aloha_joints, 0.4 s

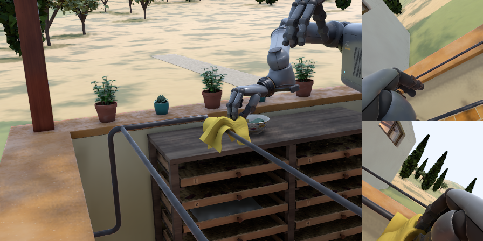R joints 106 -1 -90 58 -146 46 -82, 594 342 281, 45 34 -82, 78 31 55, 0, tips 17 39 123, 24 54 123, 6 51 125, -14 43 57. L joints 95 119 -71 81 -89 84 -162, 449 582 527, 0 0 -100, -82 -57 0, 96, tips 17 13 122, 29 -106 123, 6 -107 125, -18 -107 121. Torso joints 797. Camera 702 1552 602, 5 -97 -26, -100 -4 -5
[1.665, 2.085, -1.234, 1.409, -1.560, 1.473, -2.836, 1.00, 0.017, 0.013, 0.122, 0.029, -0.106, 0.123, 0.006, -0.107, 0.125, -0.018, -0.107, 0.121, 1.852, -0.015, -1.572, 1.014, -2.554, 0.798, -1.439, 0.00, 0.017, 0.039, 0.123, 0.024, 0.054, 0.123, 0.006, 0.051, 0.125, -0.014, 0.043, 0.057, 0.797]

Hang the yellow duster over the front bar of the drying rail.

[1.665, 2.085, -1.234, 1.409, -1.560, 1.473, -2.836, 1.00, 0.017, 0.013, 0.122, 0.029, -0.106, 0.123, 0.006, -0.107, 0.125, -0.018, -0.107, 0.121, 1.846, -0.018, -1.577, 1.018, -2.565, 0.801, -1.427, 1.00, 0.017, -0.011, 0.123, 0.029, 0.106, 0.124, 0.006, 0.106, 0.125, -0.013, 0.041, 0.066, 0.798]
